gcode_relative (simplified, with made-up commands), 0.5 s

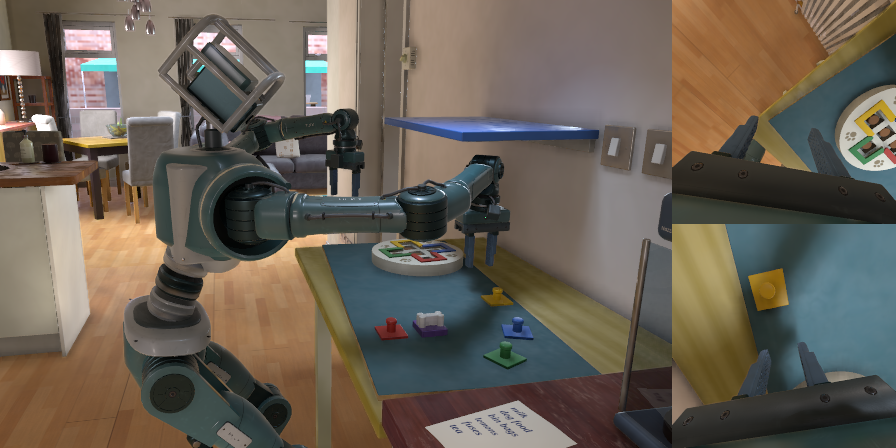R 569 -236 77, 0 0 -100, -98 18 0, 39. L 442 234 160, 0 0 -100, 42 -91 0, 70. Base. Camera -191 -1193 459, 38 89 -24, 92 -39 0

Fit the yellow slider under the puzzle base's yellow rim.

T1 G91 G1 X-7.3 Y-67.4 Z1.9 A-0.2 B-0.1 C-2.1 S38.6
